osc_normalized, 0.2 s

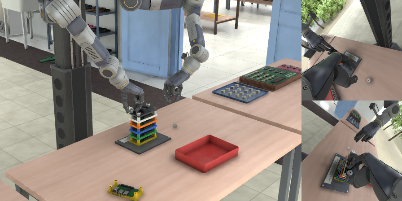R 364 -50 961, 0 0 -100, 17 99 0, 22, tips 15 28 125, 23 66 125, 6 65 125, -10 40 66, -22 39 60. L 381 188 946, 0 0 -100, 45 89 0, 22, tips 15 -28 124, 24 -65 125, 6 -65 125, -10 -40 66, -22 -39 60. Base. Camera 1619 -1250 1686, -64 67 -37, 72 69 1

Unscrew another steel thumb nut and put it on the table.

[0.004, 0.009, 0.006, 0.016, 0.005, -0.149, 0.52, 0.000, 0.000, 0.000, 0.000, 0.000, 0.000, 0.000, 0.000, 0.000, 0.000, 0.000, 0.000, 0.000, 0.000, 0.000, 0.001, 0.002, -0.001, 0.000, 0.000, 0.000, 0.56, 0.000, 0.000, 0.000, 0.000, 0.000, 0.000, 0.000, 0.000, 0.000, 0.000, 0.000, 0.000, 0.000, 0.000, 0.000, 0.000, 0.000, 0.000]
